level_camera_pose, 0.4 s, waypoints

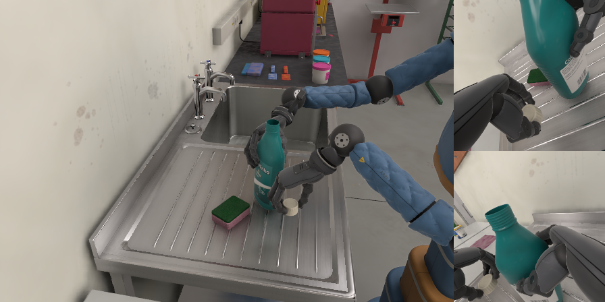R 107 538 819, 10 58 -81, -99 0 -12, 55, tips 14 12 124, 27 83 125, 6 86 124, -16 88 121. L 149 588 694, 0 100 0, 100 0 -6, 31, tips 17 -23 123, 26 -69 124, 6 -72 125, -14 -64 121. Camera 688, -1 53 85, 100 2 0
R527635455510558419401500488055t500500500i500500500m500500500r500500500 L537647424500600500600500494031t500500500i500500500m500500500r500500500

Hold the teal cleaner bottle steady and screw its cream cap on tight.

R533634456508557418401500490041t505534492i499481498m500488498r500495500 L538622424500600500598500521017t505468489i498519495m500513496
